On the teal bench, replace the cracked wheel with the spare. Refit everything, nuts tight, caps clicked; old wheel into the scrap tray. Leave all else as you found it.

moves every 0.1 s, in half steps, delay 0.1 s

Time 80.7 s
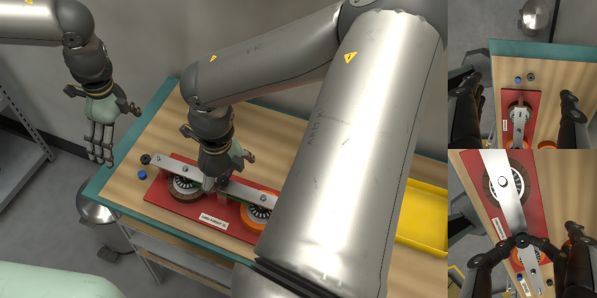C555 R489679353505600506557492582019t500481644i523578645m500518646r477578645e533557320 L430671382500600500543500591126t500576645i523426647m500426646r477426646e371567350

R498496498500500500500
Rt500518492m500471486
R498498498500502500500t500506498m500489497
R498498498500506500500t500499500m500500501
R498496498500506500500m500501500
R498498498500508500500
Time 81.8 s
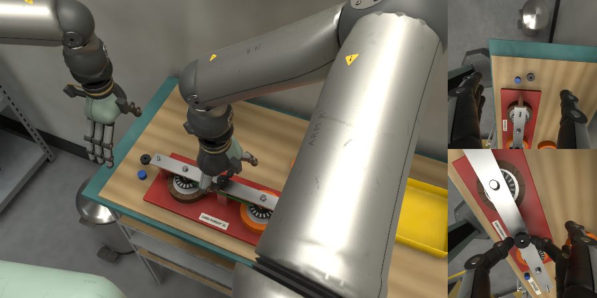C555 R489679353506600505575492566028t500476644i523579645m500522646r477579645e534558320 L430671382500600500543500591126t500576645i523426647m500426646r477426646e371567350

R500500498500616500500t500498501i500513491r500516489
R500500500500616500500i500511492r500512491
R500498498500614500500t500501500i500507495e504528502
R500498498500614500500r500503497
R500498498500616500500i500502498r500502498
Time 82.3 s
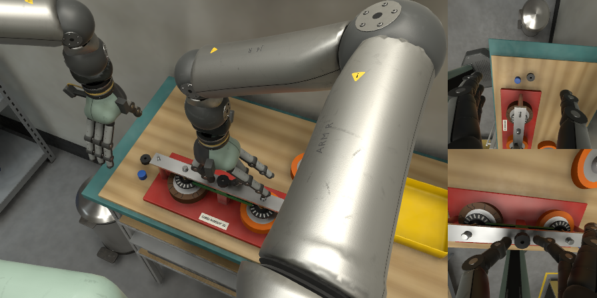C555 R489679353507600497594492466036t500472645i523601631m500526646r477601631e535566321 L430671382500600500543500591126t500576645i523426647m500426646r477426646e371567350

R500498498500616500500
R502500498500616500500e515524494
R502500498500614500500i500503497
R500498498500614500500
R501500496500614502500
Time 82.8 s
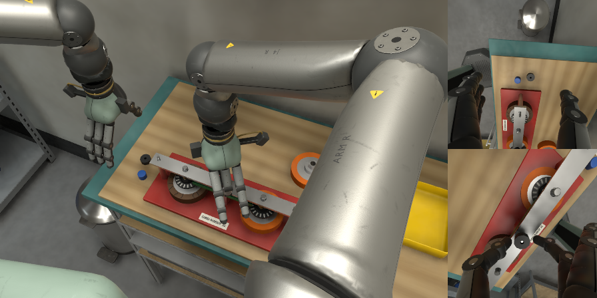C555 R489679353501600492513492401036t500473645i523601631m500526646r477602629e541574319 L430671382500600500543500591126t500576645i523426647m500426646r477426646e371566350

R500498498500616502500
R500498498500616500500e522526483
R500498498500614500500e515504490
R499498496500614500500e513500492
R501498496500614500500
